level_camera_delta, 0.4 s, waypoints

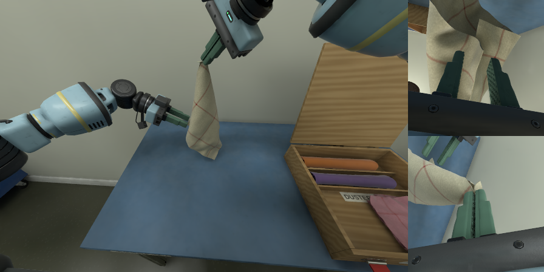R 8 80 377, -49 72 49, -48 -70 53, 2. L -68 286 401, 89 44 -7, 7 0 100, 30. Base. Head 5 42. Camera 449, 0 67 74, 100 0 0

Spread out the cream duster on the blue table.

R500500500500500500498 L515508499 B500500500 E500500
